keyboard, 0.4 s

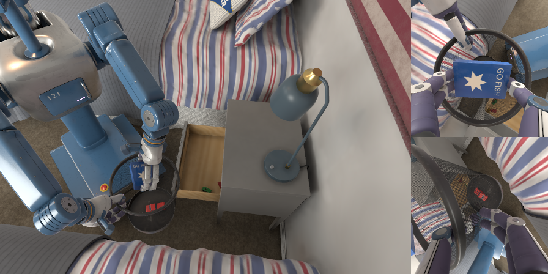R -254 774 253, 30 89 34, -58 46 -67, 0, tips 0 -9 144, 12 8 145, -12 8 145. L -177 697 336, -31 92 -25, -35 13 93, 87, tips 0 56 146, 12 -49 147, -12 -49 147. Camera 1256, 1 83 56, 100 -2 0

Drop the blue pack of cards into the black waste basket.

R> x1 L> a11 f42 s9 x15 thumb 0 6 0 index 0 -6 0 middle 0 -5 0
